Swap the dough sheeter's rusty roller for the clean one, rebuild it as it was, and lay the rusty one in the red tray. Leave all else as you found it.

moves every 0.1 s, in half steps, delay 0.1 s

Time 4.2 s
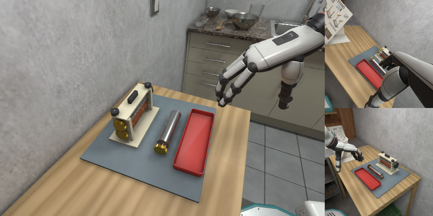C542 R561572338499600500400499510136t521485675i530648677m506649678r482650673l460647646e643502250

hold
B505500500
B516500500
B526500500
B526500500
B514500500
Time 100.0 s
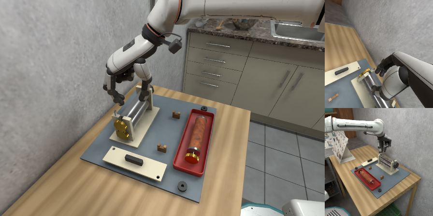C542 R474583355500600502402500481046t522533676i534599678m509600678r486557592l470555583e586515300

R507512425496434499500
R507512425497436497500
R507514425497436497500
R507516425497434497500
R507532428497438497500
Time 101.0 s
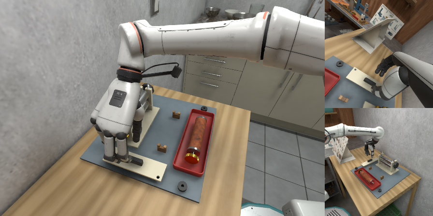C542 R476603322500600501465501407045t522533676i534600678m509600678r486557594l470555584e571526301

R503520497
R501506499
hold
R503498500
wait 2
R503504500t500504500i500496500m500495500
R503510500
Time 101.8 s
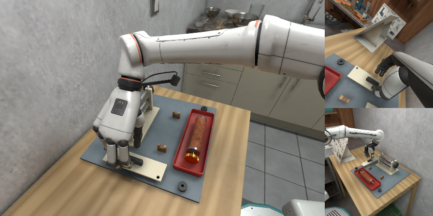C542 R476607321500600500465500406045t522533676i534600678m509600678r486557594l470555584e569527302

R501516499t499504500i500496500m500495500
R501518499t499504500i500496500m500495500
R501520499i500496500m500495500
R503520500t500504500i500496500m500495500
R503516500t500504500i500496500m500495500
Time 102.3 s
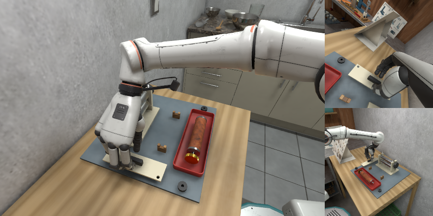C542 R476612321500600500465500406031t521539676i534593678m509591678r486557594l470555584e569528302

R503510500t500504500i500496500m500495500
Rt500504500i500496500m500495500
Rt500504500i500496500m500495500
Rt500504500i500496500m500494500
Rt500504500i500496500m500494499
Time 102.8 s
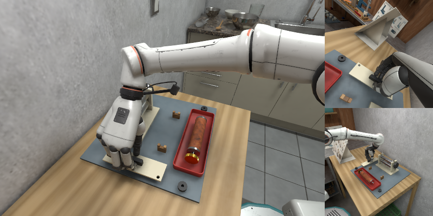C542 R476615322500600500465500406018t521546676i534586678m509583678r486557594l470555584e568528302

Rt500504500i500496500m500498499
Rt500499500i500496500m500500499
Ri500496501
Ri500495500m500499500
hold
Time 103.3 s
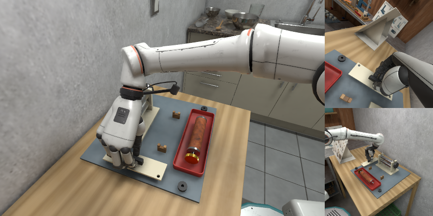C542 R476615322500600500465500406013t521546677i534581678m509581678r486557594l470555584e568528302

Rt501515496i498494497m499495497r500500498l500501499
Rt503528491i497490495m499489494r500500496l501501497
Rt504536486i496484493m499486493r500500496l501501496
R501494499t504533487m499485493r500500496l501501496
R501478499r500500496l501501496
